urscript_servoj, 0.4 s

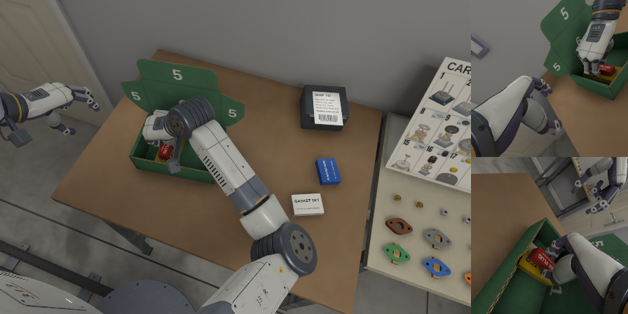R joints 52 22 -55 99 68 -72 -44, 523 24 847, 27 3 -96, -14 99 -1, 20, tips 15 26 125, 24 62 126, 6 61 126, -10 42 56, -22 42 51. L joints 55 73 -61 140 39 -61 57, 470 210 934, 24 -7 -97, -93 27 -25, 63, tips 15 -8 124, 24 -86 126, 6 -86 126, -10 -41 66, -21 -39 59. Torso joints 633. Camera 189 -283 1513, 47 16 -87, 34 -94 1
servoj([0.8989, 0.3855, -0.9676, 1.7195, 1.1821, -1.2535, -0.7669]) # right
rq_move(201) # right
set_thumb([0.015, 0.026, 0.125]) # right
set_index([0.024, 0.062, 0.126]) # right
set_middle([0.006, 0.061, 0.126]) # right
set_ring([-0.010, 0.042, 0.056]) # right
set_little([-0.022, 0.042, 0.051]) # right
servoj([0.9649, 1.2746, -1.0654, 2.4365, 0.6851, -1.0653, 0.9946]) # left
rq_move(88) # left
set_thumb([0.015, -0.008, 0.124]) # left
set_index([0.024, -0.086, 0.126]) # left
set_middle([0.006, -0.086, 0.126]) # left
set_ring([-0.010, -0.041, 0.066]) # left
set_little([-0.021, -0.039, 0.059]) # left
set_torso([0.633])

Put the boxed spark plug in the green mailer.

servoj([0.8946, 0.3862, -0.9686, 1.7130, 1.1808, -1.2464, -0.7743]) # right
rq_move(189) # right
set_thumb([0.015, 0.023, 0.125]) # right
set_index([0.024, 0.065, 0.126]) # right
set_middle([0.006, 0.064, 0.126]) # right
set_ring([-0.011, 0.042, 0.056]) # right
set_little([-0.021, 0.041, 0.052]) # right
servoj([0.9652, 1.2739, -1.0654, 2.4353, 0.6859, -1.0654, 0.9939]) # left
